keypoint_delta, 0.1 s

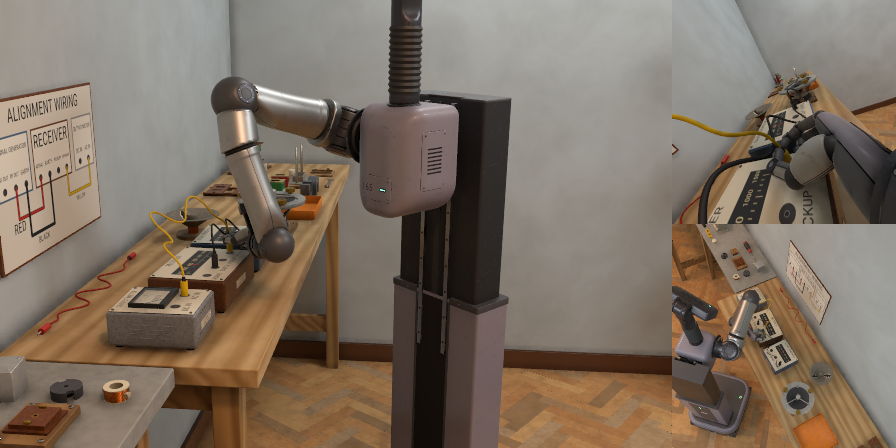R -236 456 1552, -89 26 39, 40 0 92, 0, tips 16 29 90, 16 43 91, 5 38 53, -8 36 47. Base. Camera 1418, 0 26 96, 100 0 0

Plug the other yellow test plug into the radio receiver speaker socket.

R499513500501503500501503500t499507497i501494497m500500500r500500500 B500500500
